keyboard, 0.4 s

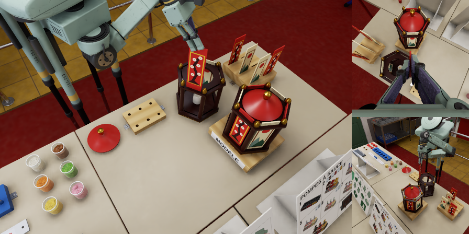R 74 499 602, 48 85 -23, -42 -1 -91, 3. Base. Camera 902, 1 84 55, 100 -2 0

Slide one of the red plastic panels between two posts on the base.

> f24 x3
